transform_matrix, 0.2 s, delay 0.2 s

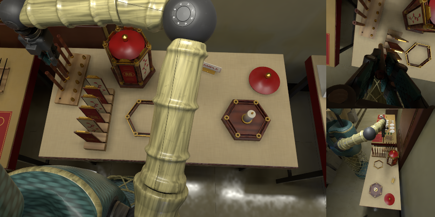R 557 238 454, 1 2 -100, 7 -100 -2, 13. Base. Camera 156 -255 1252, 33 8 -94, 19 -98 -1
matrix: 0.998 0.067 0.010 0.557 0.067 -0.998 0.018 0.238 0.011 -0.017 -1.000 0.454; gripper: 0.013
base: 0.000 0.000 0.000

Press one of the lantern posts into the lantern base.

matrix: 0.998 0.066 0.004 0.566 0.066 -0.998 0.009 0.117 0.005 -0.009 -1.000 0.455; gripper: 0.000
